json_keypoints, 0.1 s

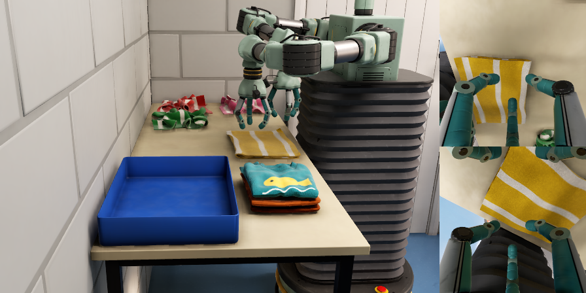R 303 113 131, 0 0 -100, 2 -100 0, 52, tips 0 -34 147, 29 17 147, -30 17 147. L 425 178 116, 0 0 -100, 85 52 0, 52, tips 0 34 147, 30 -17 147, -29 -17 147. Base. Camera 600 1597 506, -5 -95 -31, -100 5 1
{"right": {"points": [302.8, 112.5, 250.6, 301.7, 148.4, 130.6, 303.4, 76.8, 130.5], "thumb": [0.0, -33.6, 146.7], "index": [29.3, 16.9, 147.1], "middle": [-29.7, 16.8, 146.8]}, "left": {"points": [425.3, 178.9, 236.5, 455.9, 197.2, 116.4, 394.4, 159.7, 116.6], "thumb": [0.0, 33.8, 146.9], "index": [29.6, -17.2, 146.9], "middle": [-29.2, -17.4, 146.9]}, "base": [0.0, 0.0, 0.000]}

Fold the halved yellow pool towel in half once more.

{"right": {"points": [300.8, 129.8, 239.3, 292.5, 164.5, 119.4, 308.4, 95.0, 119.3], "thumb": [0.0, -33.8, 146.8], "index": [29.2, 16.7, 147.2], "middle": [-29.9, 16.7, 146.6]}, "left": {"points": [433.4, 177.7, 227.0, 462.6, 199.0, 107.0, 403.8, 157.2, 107.0], "thumb": [0.0, 33.6, 146.5], "index": [29.6, -17.4, 146.9], "middle": [-29.0, -17.4, 146.8]}}
